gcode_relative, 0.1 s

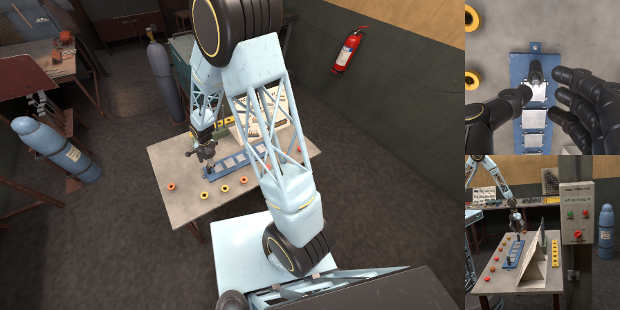R 549 217 136, 7 2 -100, 96 29 7, 28, tips 0 -25 175, 30 19 176, 0 26 179, -30 19 176. Camera 11 189 929, 57 -12 -82, -20 -98 0

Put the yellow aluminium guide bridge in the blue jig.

G91 G1 X20.1 Y-6.6 Z18.3 A0.0 B0.0 C0.0 S47.9
M100 (thumb) 0.0 -3.9 0.0
M100 (index) 0.0 4.2 0.2
M100 (middle) 0.0 3.7 0.0
M100 (ring) 0.0 4.3 0.2
